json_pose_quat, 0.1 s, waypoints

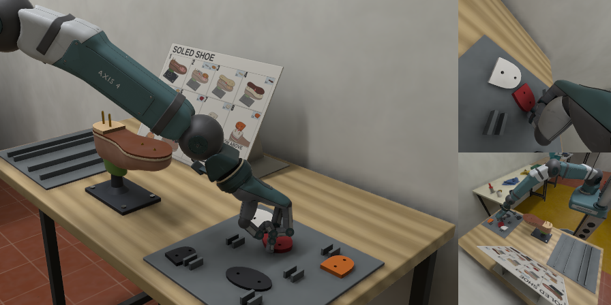R 623 506 801, 22 -13 -97, 49 87 0, 0, tips 22 44 80, 17 47 124, 6 43 75. Base. Camera 1154 -103 1306, -67 64 -37, 69 72 0
{"arm": {"position": [0.623, 0.506, 0.801], "rotation": [0.125, 0.249, 0.960, -0.035], "gripper": 0.000, "thumb": [0.022, 0.044, 0.080], "index": [0.017, 0.047, 0.124], "middle": [0.006, 0.043, 0.075]}, "base": [0.000, 0.000, 0.000]}

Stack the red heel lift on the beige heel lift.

{"arm": {"position": [0.618, 0.516, 0.822], "rotation": [0.126, 0.248, 0.960, -0.033], "thumb": [0.022, 0.045, 0.081], "index": [0.017, 0.048, 0.125]}, "base": [-0.001, 0.000, 0.000]}
